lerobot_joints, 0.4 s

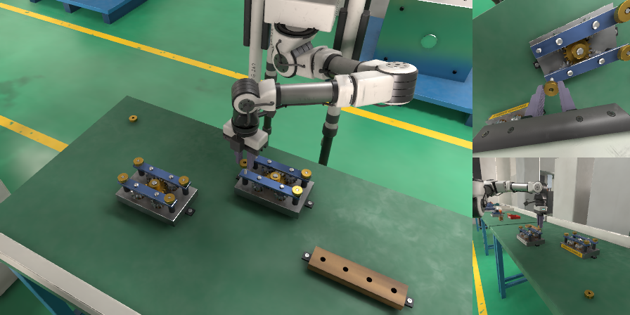R joints -60 105 80 129 72 88 -51, 600 -43 123, 0 0 -100, 32 95 0, 27. Torso joints 625. Base. Camera 1276 162 887, -65 -22 -73, -31 95 -1
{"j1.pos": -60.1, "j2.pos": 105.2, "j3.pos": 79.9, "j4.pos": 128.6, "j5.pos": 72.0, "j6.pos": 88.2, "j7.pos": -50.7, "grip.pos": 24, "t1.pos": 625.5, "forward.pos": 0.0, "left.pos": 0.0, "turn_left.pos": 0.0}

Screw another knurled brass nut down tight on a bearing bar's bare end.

{"j1.pos": -60.3, "j2.pos": 104.8, "j3.pos": 81.2, "j4.pos": 129.0, "j5.pos": 73.0, "j6.pos": 87.7, "j7.pos": -51.1, "grip.pos": 15, "t1.pos": 625.5, "forward.pos": 0.0, "left.pos": 0.0, "turn_left.pos": 0.0}
